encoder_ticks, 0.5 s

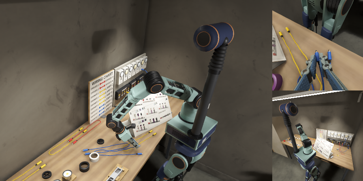R joints -72 60 -20 96 15 66 162, 227 273 53, -31 -54 -79, -88 48 1, 10. Torso joints 430. Base. Camera -408 1130 1036, 55 -69 -48, -74 -67 10
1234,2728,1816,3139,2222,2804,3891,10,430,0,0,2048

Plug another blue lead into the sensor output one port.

1196,2633,1801,3155,2128,2824,3807,0,430,0,0,2048
